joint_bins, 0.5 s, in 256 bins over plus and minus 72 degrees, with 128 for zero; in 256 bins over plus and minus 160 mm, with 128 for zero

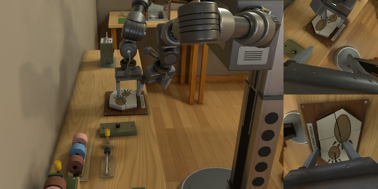R joints 102 -9 -126 83 -54 16 -97, 515 16 44, 0 0 -100, 98 18 0, 77. L joints 109 45 -120 137 -42 -14 -70, 424 166 135, 22 -45 -87, -90 -44 0, 110. Torso joints 752. Camera 527 1277 646, -5 -90 -43, -100 6 0

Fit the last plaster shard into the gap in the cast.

134 133 134 136 126 130 134 255 128 128 128 128 128 128 128 255 128
